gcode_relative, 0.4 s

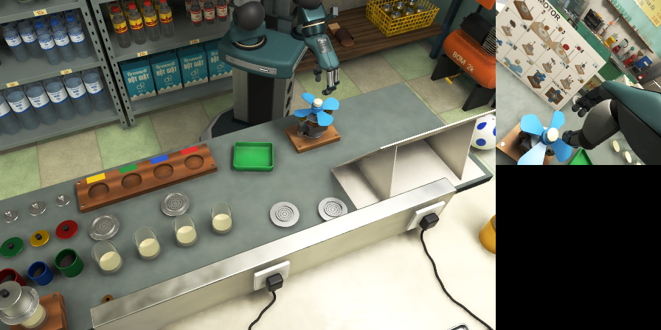R 400 381 1029, 0 0 -100, 69 73 0, 38, tips 15 20 124, 24 73 125, 6 73 125. Base. Camera 1288 557 1784, -56 -26 -79, -41 91 0

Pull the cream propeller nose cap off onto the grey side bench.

G91 G1 X-6.0 Y-6.2 Z-51.8 A0.0 B0.0 C0.0 S38.1
